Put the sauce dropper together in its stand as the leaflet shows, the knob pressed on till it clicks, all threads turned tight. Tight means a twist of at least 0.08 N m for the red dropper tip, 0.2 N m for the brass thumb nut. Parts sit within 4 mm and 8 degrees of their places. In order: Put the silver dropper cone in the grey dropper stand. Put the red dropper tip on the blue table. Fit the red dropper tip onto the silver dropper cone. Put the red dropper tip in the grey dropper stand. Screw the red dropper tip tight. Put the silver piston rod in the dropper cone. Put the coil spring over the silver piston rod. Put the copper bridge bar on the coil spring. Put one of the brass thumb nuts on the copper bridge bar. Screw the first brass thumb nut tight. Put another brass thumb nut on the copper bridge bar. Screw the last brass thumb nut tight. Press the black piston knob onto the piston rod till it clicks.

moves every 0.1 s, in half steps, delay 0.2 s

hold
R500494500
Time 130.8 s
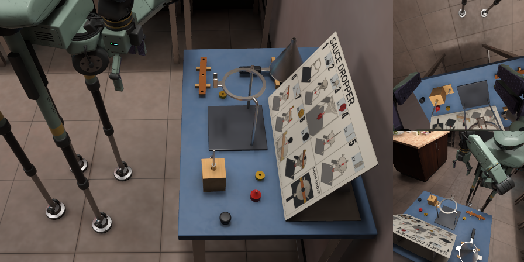C552 R453677434500600500524500597120e480660508

R500482500e500482500
R500470500e500468500
R500470500e501468502
R500484500e501482502
hold
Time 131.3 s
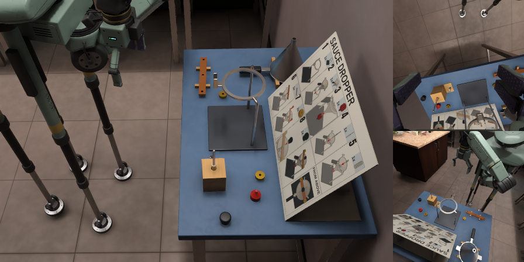C552 R452672434500600500524500597120e480655508

hold
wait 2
B499501498
B496505489
B489512472
B483520455
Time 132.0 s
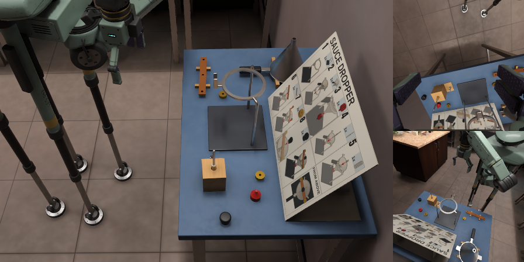C552 R452671434500600500524500597120e479654508

B479525443
B478527441
B480525446
B484520457
B490511473
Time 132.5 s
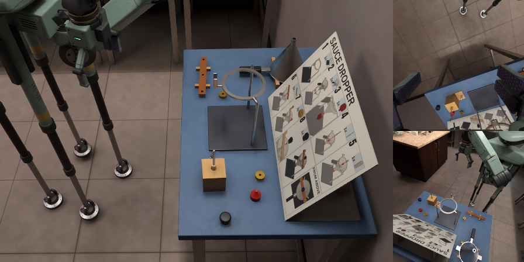C552 R431671432500600500541500591120e471654499

hold
hold
hold
hold
hold
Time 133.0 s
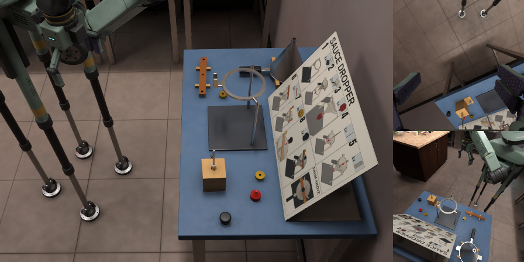C552 R423671431500600500547500588120e468654496

hold
hold
R531516521497496492494e507508533
R565534541497492484486e513520569
R589546556495488479500e513530595
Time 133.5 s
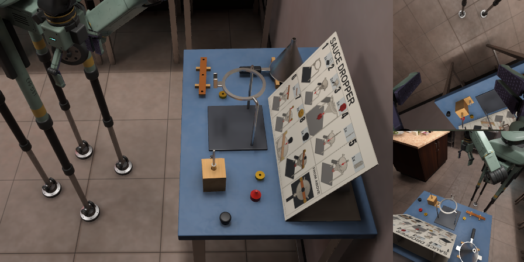C552 R425672433502600499546500589119e469655499

R597550562494488477485e510536602
R598550564496488476500e504540604
R600550565495486474490e483528618
R601552567495486474500e459514628
R601552567495486474487e457524621
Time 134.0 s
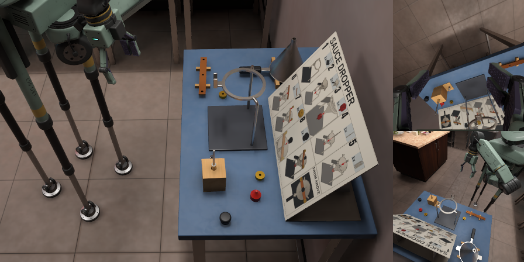C552 R451686449523597495535496593096e470664527

R601552567495486474500e451528610
R602552564493488475487e451534597
R603550566493488475500
R600550565495486474487e465556576
R600552563495486474500e444534572
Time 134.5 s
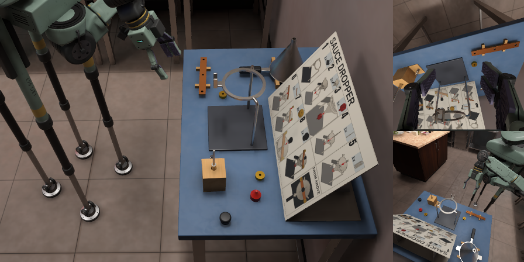C552 R479700466545589494523495597074e459674555

R601552567495486472488e441536569
R599548567493486473500
R602552564493488473488
R600552563495488474500
R598550564495486474490
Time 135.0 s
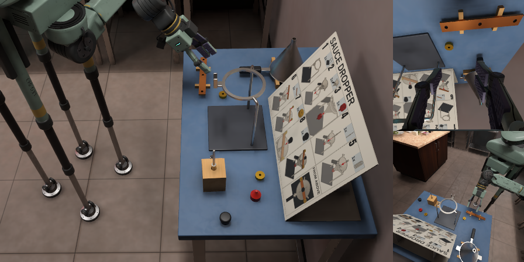C552 R506714483565576496509497600056e447687572

R587542557494488477500
R567534542496492482500
R538520525499494490500
hold
R502502499499500498500
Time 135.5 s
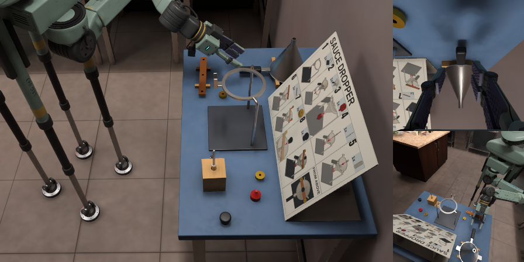C552 R526724496577564500500500600046e442698578

hold
hold
hold
hold
R520518502
R535536505
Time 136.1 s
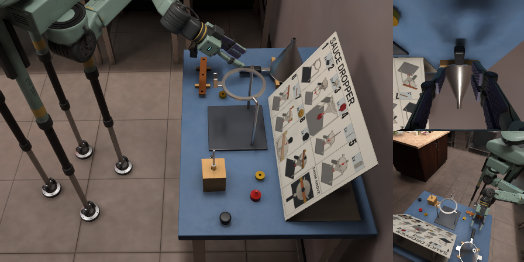C552 R526724496577563500500500600046e442699578

R537536504
R530526502e511524496
R527522499
R527522499
R525522500
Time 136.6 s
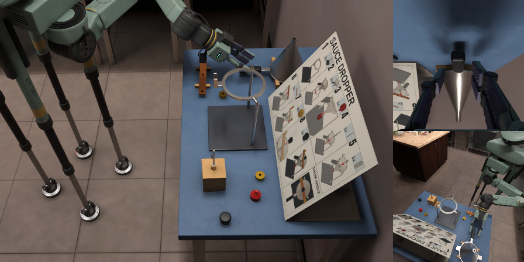C552 R535732497577564500500500600046e445704576

R522518501
R513512500
hold
hold
R500500500500500500460
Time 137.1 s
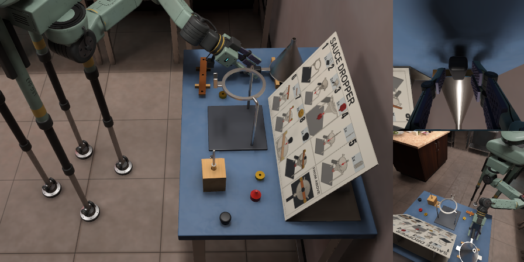C552 R539736497577564500500500600046e447706575

R500500500500500500460
R500500500500500500460
R500500500500500500460
hold
hold
hold
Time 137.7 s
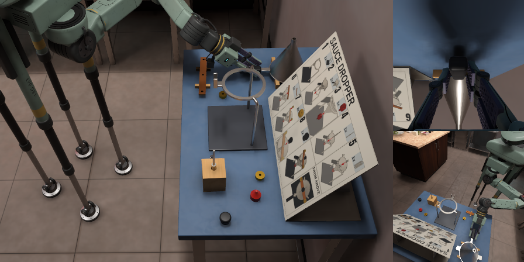C552 R539736497577564500500500600022e447706575

hold
hold
hold
R500492500
R500482500
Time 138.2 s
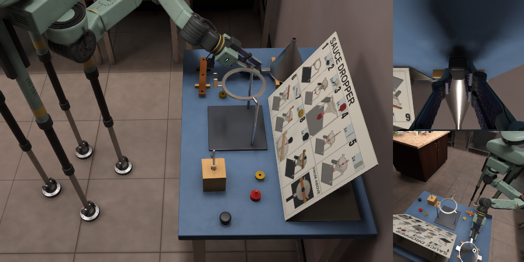C552 R539736497577564500500500600022e447706575

R500468500
R500460500499500498500
R500454500
R500456500
R500466500501500496500
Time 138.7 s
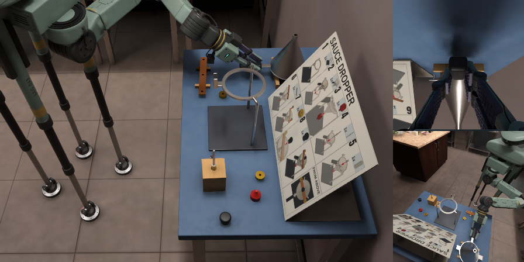C552 R539729497576565500500500600022e448701574

R500478500
hold
hold
hold
R506496517488510489500
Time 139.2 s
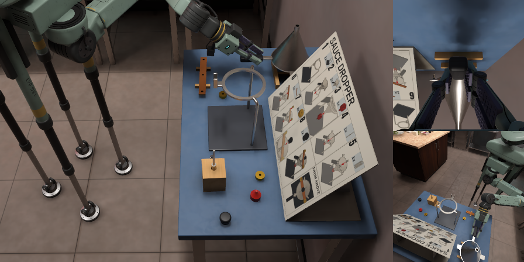C552 R539723497577564500500500600021e448698574

R514494533475520481500e433578546
R516488545464524476500e414602546
R514484540459524474500e414606534
R505480528454524476500e420604521
R496474512451522481500e441590506
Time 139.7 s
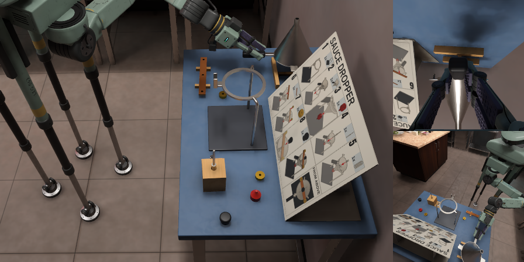C552 R542722503582552477516518597022e432717583

R485468494449518486500e458578495
R478464480446516491500e471574489
R470460462446514495500
R464456451444512498500
R460454444443512500500
